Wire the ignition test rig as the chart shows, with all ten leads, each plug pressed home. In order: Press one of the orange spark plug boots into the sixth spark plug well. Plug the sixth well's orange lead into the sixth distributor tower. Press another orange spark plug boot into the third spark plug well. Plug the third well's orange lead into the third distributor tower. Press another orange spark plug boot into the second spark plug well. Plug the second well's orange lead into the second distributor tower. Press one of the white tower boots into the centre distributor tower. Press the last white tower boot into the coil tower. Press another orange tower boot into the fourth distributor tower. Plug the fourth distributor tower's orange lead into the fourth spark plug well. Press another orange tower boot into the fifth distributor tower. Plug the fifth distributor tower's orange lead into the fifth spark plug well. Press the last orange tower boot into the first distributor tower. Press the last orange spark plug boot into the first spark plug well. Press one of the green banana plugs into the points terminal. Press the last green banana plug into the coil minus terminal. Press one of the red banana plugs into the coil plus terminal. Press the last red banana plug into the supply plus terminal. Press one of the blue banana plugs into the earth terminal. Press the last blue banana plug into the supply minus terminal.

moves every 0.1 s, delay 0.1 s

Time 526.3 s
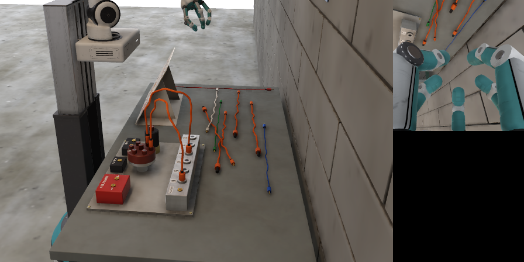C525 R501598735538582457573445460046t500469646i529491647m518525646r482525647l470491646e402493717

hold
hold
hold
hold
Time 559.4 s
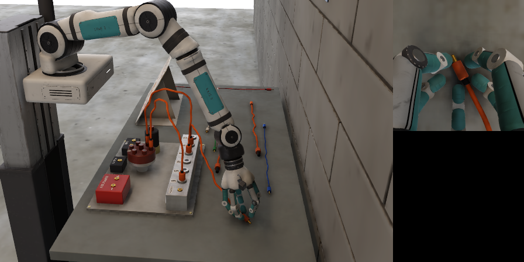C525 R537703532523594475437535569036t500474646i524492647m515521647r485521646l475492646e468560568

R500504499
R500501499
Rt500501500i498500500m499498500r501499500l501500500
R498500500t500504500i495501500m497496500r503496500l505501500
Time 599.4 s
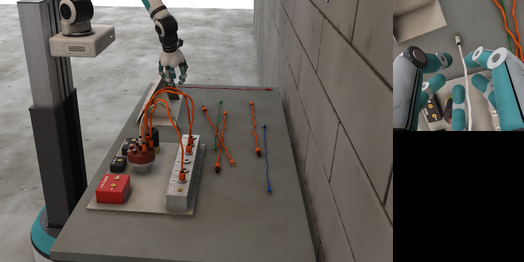C525 R475646685508595531523528407036t500474647i525492647m515521647r485521646l476492647e410512704

R506531512498512513500
R505531510496512513500
R505531509495513512500
R504532509495513511500
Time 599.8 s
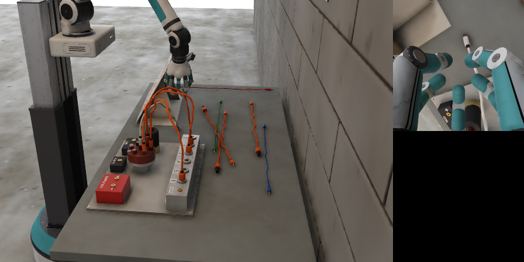C525 R478660690494596526500526404036t500474647i525492647m515521647r485521646l476492647e421521704

R504533508494513511500
R504533508493513510500
R504532508492514509500
R503532507491513509500
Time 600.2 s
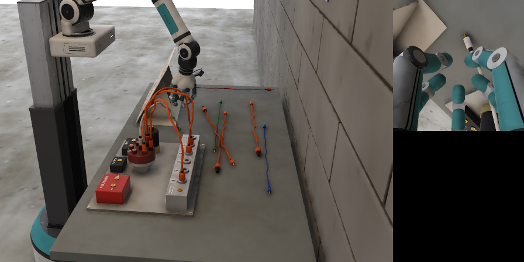C525 R480676694482597519475514404036t500474647i525492647m515521647r485521646l476492647e434535706

R502534505493510507500
R500533503496506505500
R499520500498503502500
R499506500499501500500
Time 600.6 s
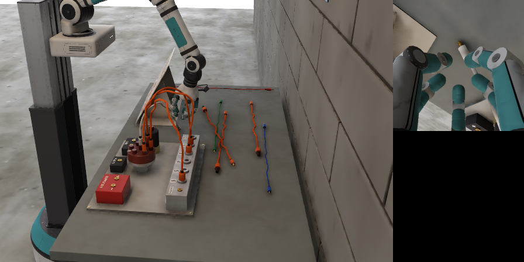C525 R481689695475596514464504407036t500474647i525492647m515521647r485521646l476492647e441546707

hold
R499498500
hold
hold
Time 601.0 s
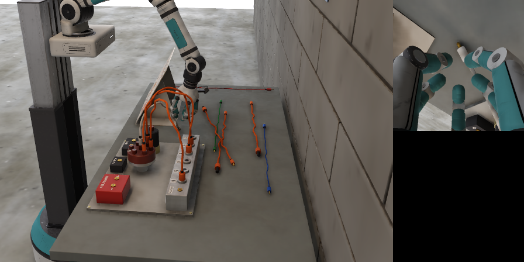C525 R481689695476596514464504407036t500474647i525492647m515521647r485521646l476492647e441546707

R499499499
R499499498
hold
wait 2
R498514503497498501500
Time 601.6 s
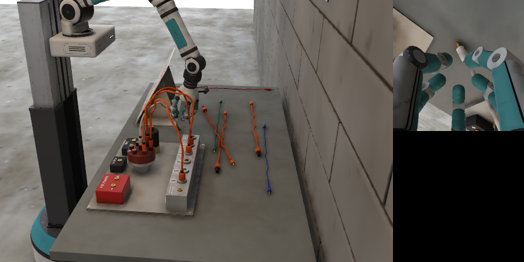C525 R481689695476596514464504407036t500474647i525492647m515521647r485521646l476492647e441546706

R497528505494496501500
R495529505
R494521502498499500500
R494514501
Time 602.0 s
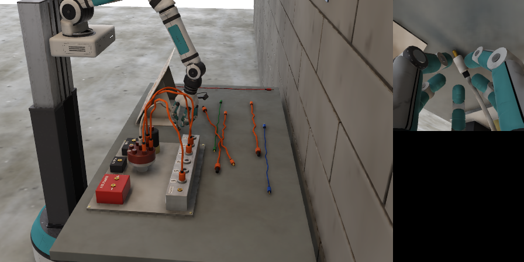C525 R480698696474596508467499406036t500474647i525492647m515521647r485521646l476492647e444552708

R496510501
R498506500
R498504500
R498502500
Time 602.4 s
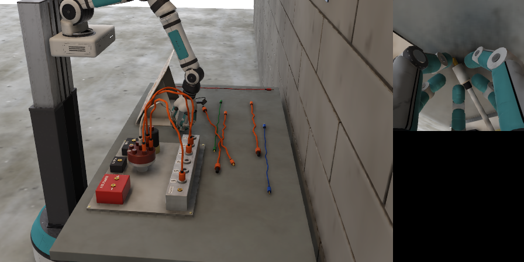C525 R478704696474596507467498406036t500474647i525492647m515521647r485521646l476492647e445556708

Rt500502500i498500500m499498500r500499500l502501500
R499499499t500506500i495501500m497495500r502496500l505502500
R499499498i495502500m497495500
R498499497t500506500i495502500m496495500r503497501l505502500
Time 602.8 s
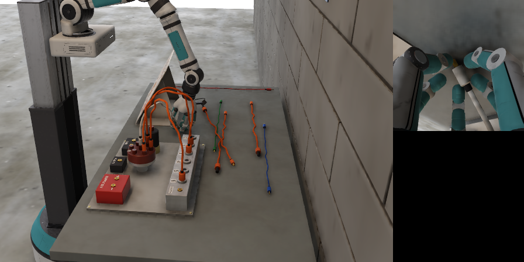C525 R478704696474596507467498405033t500476647i523492647m514520647r485520646l477493647e445556708

R498499497t500506500i495502500m496495500r503497501l505502500
R498499497t500506500i495502500m496495500r503496500l505502500
Rt500500499i495502500m499499499r504495499l505502500
R498499498i494502500r501499499l506502500
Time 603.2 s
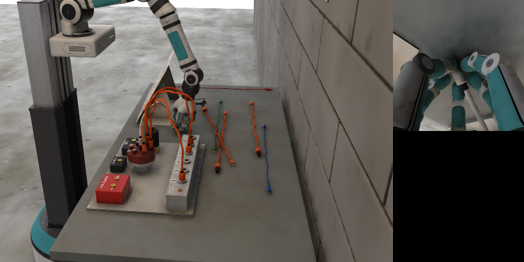C525 R478704695474596507467498405023t500482648i517495647m511515648r488517648l483495647e445556707

R498500497i494502500l506501500
Ri494502499l506502499
Rt500505498i494502496m495494497r505493496l506502496
R499499500t500511495i485504490m489486491r511485491l515504490
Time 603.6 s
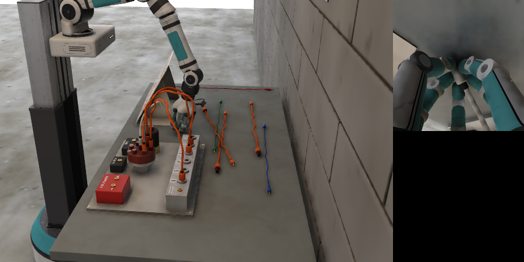C525 R477704694474596507467498405024t500480647i513496648m512516647r488517647l487496648e445556707

Rt500517491i478507483m485480485r516479485l523507483
Rt500516491i477508482m484481484r516480484l524508482
Ri477508483m484483485r516481485
Rt500514492
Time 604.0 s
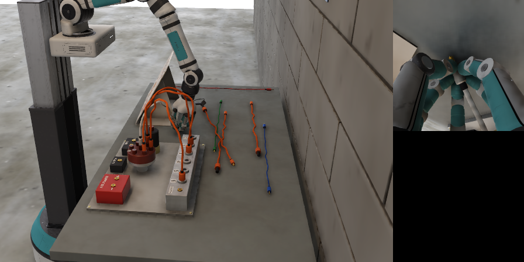C525 R477704695474596507467498405016t500484645i512496646m511512646r489513646l488496647e445556707

R499499500t500513492m484484486r516482485
R499496500
R499491499
R499485499
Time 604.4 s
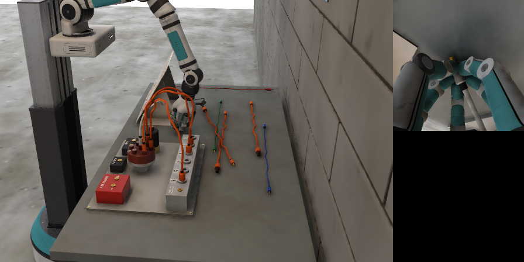C525 R477703695474596507467498405015t500486645i512496646m511512646r489513646l488496646e445555707

R499481500
R499476500t500511494i477508483m483484486r517483485l523509482
R499474500
R499482500
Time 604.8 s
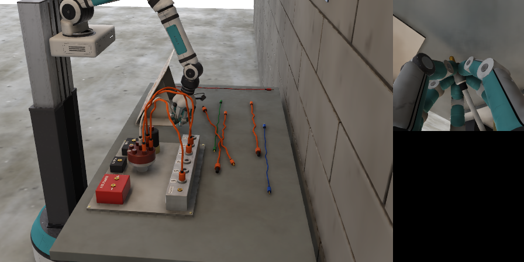C525 R477696694474596507467498405015t500486645i512496646m511512646r489513646l488496646e442549708

hold
hold
hold
R500486496498498499500m482485486r518483485l523510482
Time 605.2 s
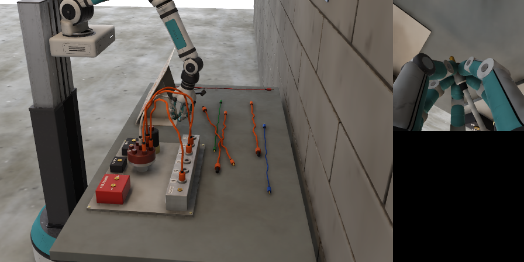C525 R477691695474596507467498405015t500486645i512496646m511512646r489513646l488496646e441545708

R501473490495495498500
R502470483491492497500
R503475477489489497500
R505478473487488497500m482485485r518484486l524509482
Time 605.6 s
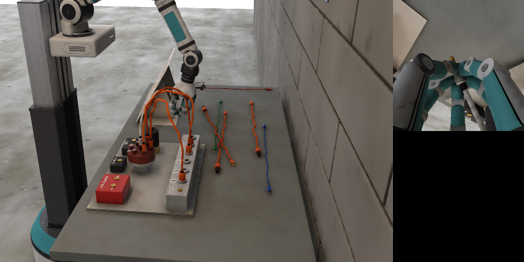C525 R478683690476597498474492404015t500486645i512496646m510512646r489513646l488497646e438538710

R505480472487488497500
R505480471487488496500
R504480470486488496500
R504481470486488496500
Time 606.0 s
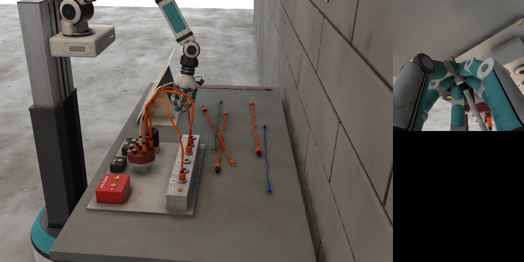C525 R481674678484596477490475404015t500486645i512496646m510512646r489513646l488496646e434532711

R504482471486488496500
R504482471486488496500t500510494m481485485r519484485l524510481
R504482471487488496500
R504482470487488496500
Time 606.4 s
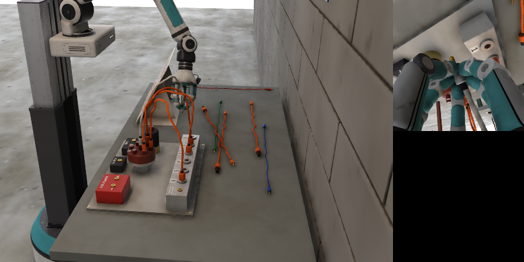C525 R484666664496590456505456410015t500486645i512497646m510512646r489513646l488497646e430527711

R505481470486488496500
R504481470487488496500
R504482473489490497500t500509495i476508482m480486485
R501489483493494498500
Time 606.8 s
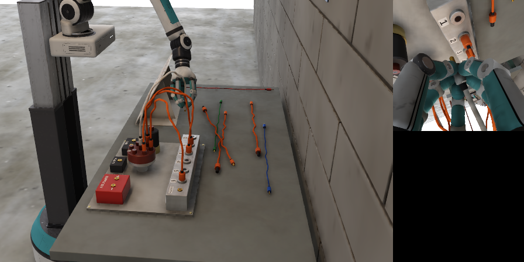C525 R487657649511579439518438424015t500486645i512497646m510512646r489514646l488497646e426523709

R500496494
hold
hold
hold
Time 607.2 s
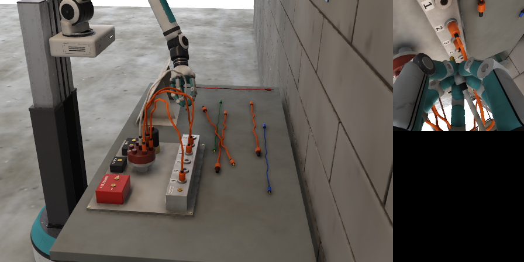C525 R487656646514576436520435427016t500486645i512497646m510512646r489514646l488497646e426523708

Rr520485485
R498499500
hold
R498499500t500508495m480487485
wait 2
Rt500508496
B497501500
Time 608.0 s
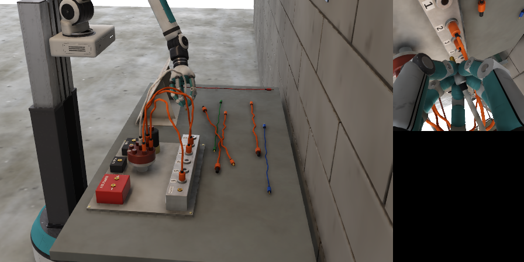C525 R487656646514576436520435427016t500486644i512497646m510512646r489514646l488497646e426523708

Rt500507496 B487505500
Rr520485485 B473510500
B459515500
Rm479487485l524511480 B450519500
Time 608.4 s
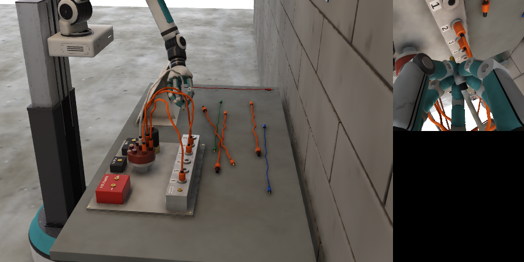C525 R480656649514576437520435427016t500486645i512497646m510512646r489514646l488497646e415523713

B446521500
Rt500507497r521485485 B447521500
B451519500
B460515500
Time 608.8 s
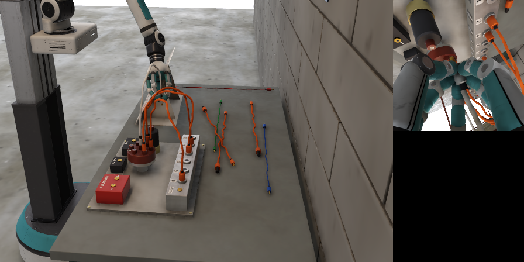C525 R459655660514576436520435427016t500486645i512497646m510513646r490514646l488497646e399523722

B472511500
B486505500
hold
hold
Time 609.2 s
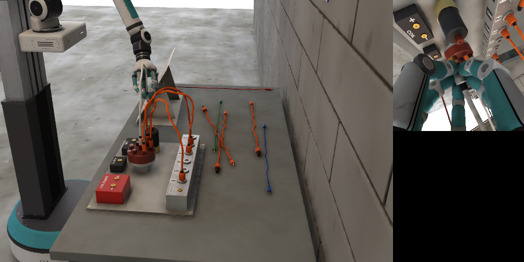C525 R447655666515576436520435427016t500486645i512497646m510513646r490514646l488497646e387523728

hold
hold
Rt500506497
hold
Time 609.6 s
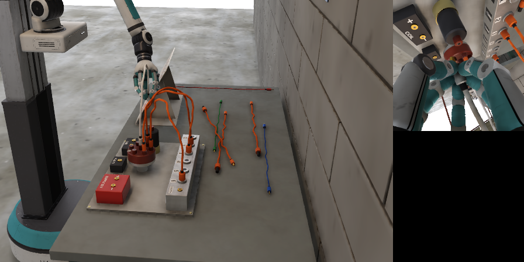C525 R448656665514576436520435427016t500486645i512497646m510513646r490514646l488497646e387523727

hold
Rm478487485
hold
Rl525510480
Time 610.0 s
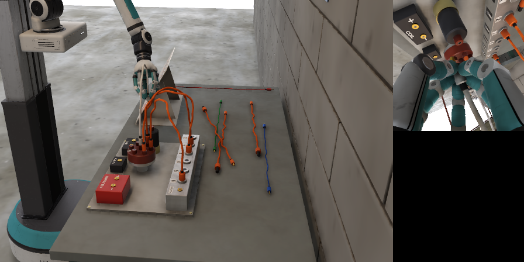C525 R448656665514576436520435427016t500486645i512497646m510513646r490514646l488497646e387523727

hold
R500500491499498500500
R502501478498495499500
R503504467497491499500
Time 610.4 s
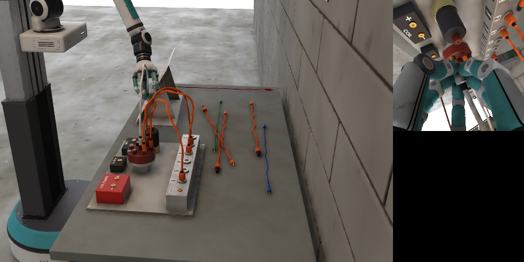C525 R448656663516575436522434428016t500486645i512497646m510513646r490514646l488497646e387524727

R503507463496488499500
R503515468496488499500t500505497
R503523476496489499500l525511480
R503524485497493499500
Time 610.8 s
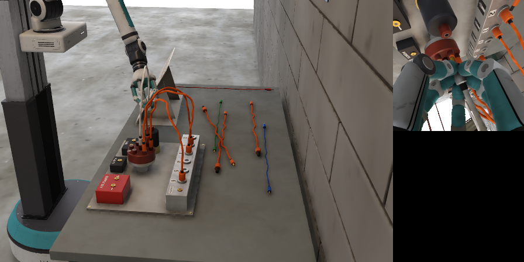C525 R450661648527572435532430436016t500486645i512497646m510513646r490514646l488497646e387528718

R503520490499497499500
R502512495
Rt500505498
hold
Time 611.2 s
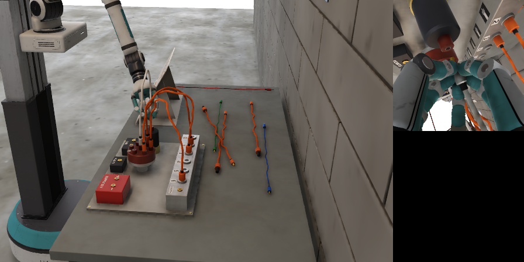C525 R452669645530570436534429438016t500485645i512497646m510513646r490514646l488497646e390536713

hold
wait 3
R500499501i477508482
hold
hold
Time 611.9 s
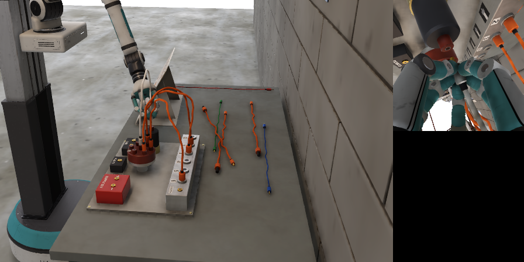C525 R452668645530570436534429438016t500485645i512497646m510513646r490514646l488497646e390536713

R499503500501500500500
R498506500502500500500t500512493i468511472m472477472r528474471l533513469
R498506500t500516490i465512467m470473467r529471465l536514464
R499504500i464512466m470473466r530470465l536515463
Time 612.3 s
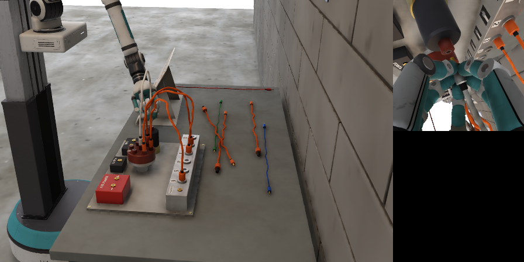C525 R452670645530571437534430437015t500486645i511497646m510513646r490514646l489497646e390537712

R499504500r529471465
R499503500m471475468r529472467
R499503500r528473468l536514463
R499503500i464512465r528473467
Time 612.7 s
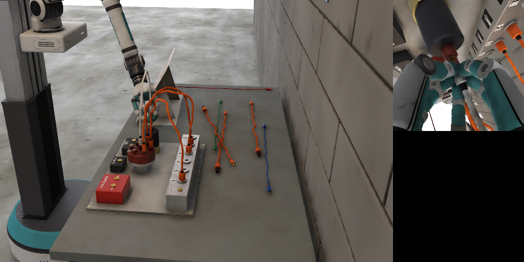C525 R452672645530571437534430437014t500487645i511497646m510512645r491513645l489497646e391539711

R499504500m471476470
R500506499m471475469r529472467
R500507499
R500508499t500514491
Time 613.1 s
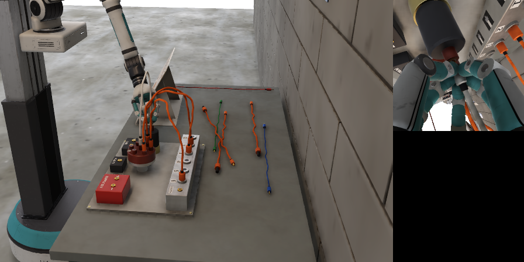C525 R452674645530571437534430437014t500487645i511497646m510512645r491513645l489497645e391540711

R499509499i464512466m471476470r528473469
R499510499
hold
R499507499t500513492l536513464
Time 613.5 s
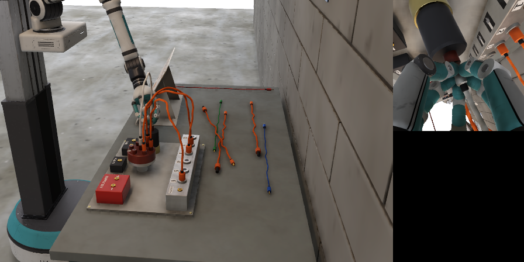C525 R452676645530571436534430438014t500488644i511498645m510513645r491514646l489498645e392542711

R499506499t500521484i465510468m478470470r522469470l535509469
hold
Rt500517488i472508478m482477479r518475479l528507478
R499502500t500506497i489503494m492492495r507491495l510503494
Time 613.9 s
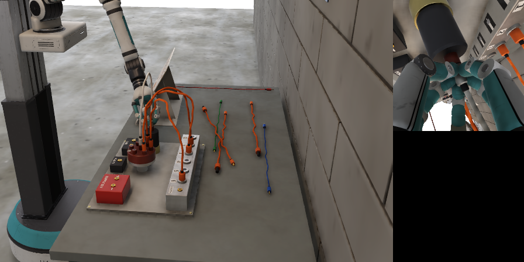C525 R452676645530571436534430438014t500488644i511497645m511511645r490513646l489498645e392542711

R499499501t500499500i500501500m499501500r501501500l500501500
R499499501i500500499m499501500l500501500
R498498501i500500499m499501499r501501499l500500499
R497495504t500499500i500500499m499501499l500500499
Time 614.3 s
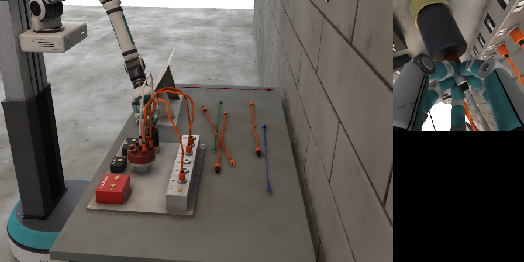C525 R452675645530571437534430437018t500487644i513497646m512514647r488515647l487498646e392541711

R495491507t500497500i502499499m500502499r500502499l498499499
R494485512t500493501i508497500m502505500r498505500l492497500
R492482515t500493502i509496501m502505500r497505500l491496501
R491480518t500494502
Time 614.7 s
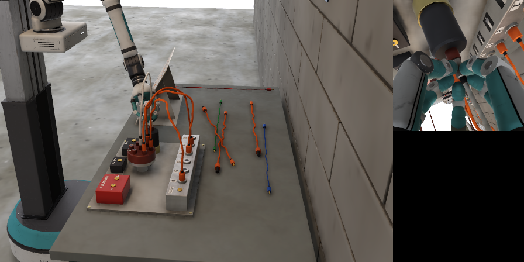C525 R451672648530571437534430437023t500483644i515496645m513516646r488517646l485497645e391537713

R491480518m500502501r499500501
R494486512t500498501l498499501
Rr500499500
Rt500499500l499499500
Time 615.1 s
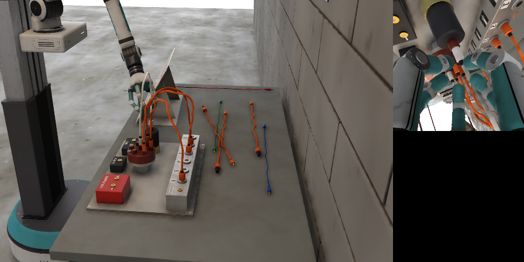C525 R448664655530571437534430437031t500477646i522493646m514520647r486520647l478494646e388529718

Rt500499500
hold
hold
R496484506499499502500m500499500l501500500
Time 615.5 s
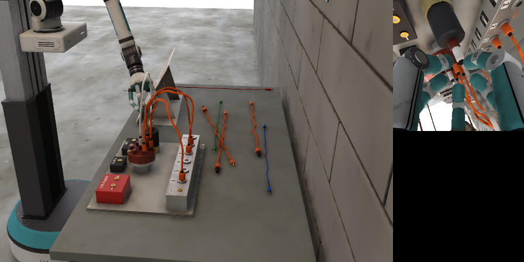C525 R448665654530571437534430437032t500476646i522493646m514520647r486519646l477493646e388530718

R492469513498496504500
R489458518496492507500
R486455520494490510500
R486453521494488511500
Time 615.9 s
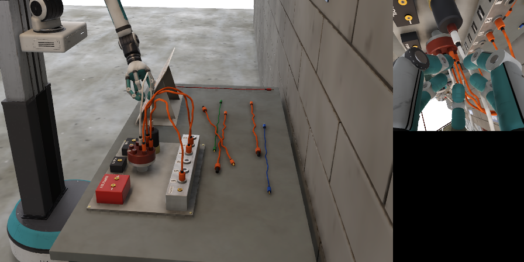C525 R444649661530571436547431445031t500476646i522493646m514519647r486519646l478493646e379517726

R486454521494488512500
R486454521494488512500
R486454522494488512500
R486453523494488511500
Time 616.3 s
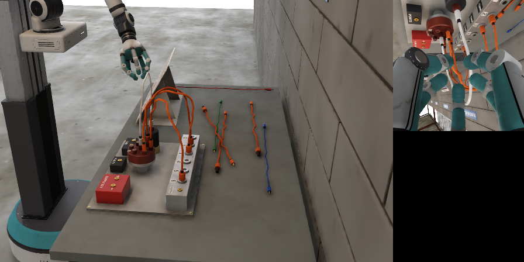C525 R438631669530570435565435460031t500476646i522493646m514519647r486519646l478493646e368506734

R489456521493488511500
R502467513493488512500
R516481502494488512500
R528496483494488512500
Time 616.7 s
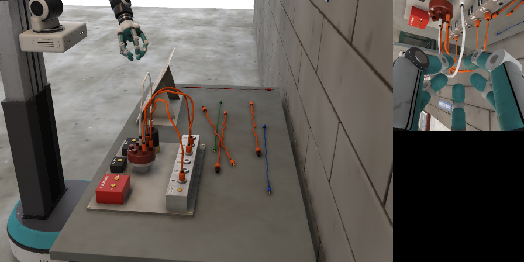C525 R437615677530568433581445479031t500476646i522493646m514519647r486519646l478493646e353498743

R532505468494488512500
R531504464495489510500
R525499470495490508500
R514497483
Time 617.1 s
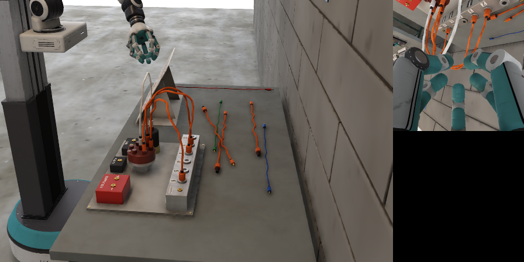C525 R450616664530568433591458498031t500476646i522493646m514519647r486519646l478493646e362503737

R503497495499498501500
R499498500
hold
hold
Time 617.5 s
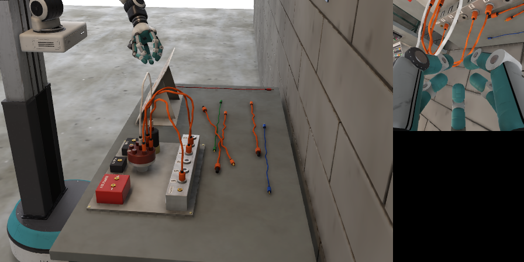C525 R453615662530568433592461502031t500476646i522493646m514519647r486519646l478493646e365505735

B504498500
B510494500
B518489500
B525485500
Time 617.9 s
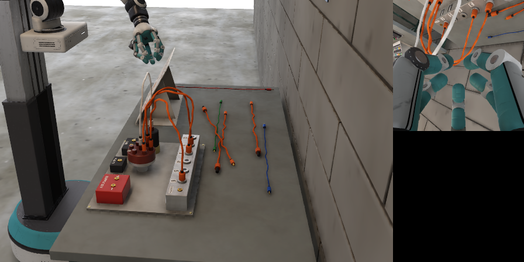C525 R455615661531567433592460502031t500476646i522493646m514519647r486519646l478493646e367505734

B532481500
B537478500
B542475500
B546473500
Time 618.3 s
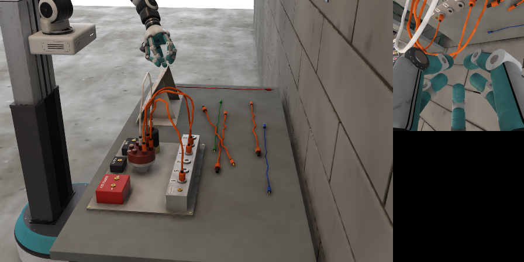C525 R471615649531568433592460502031t500476646i522493646m514519647r486519646l478493646e383505722

B549472501
B550471501
B551470500
B551469500
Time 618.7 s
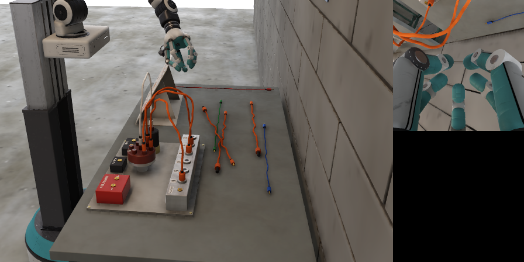C525 R492615634531568433592461502031t500476646i522493646m514519647r486519646l478493646e404505708

B549470500
B547472500
B543475500
B539478500
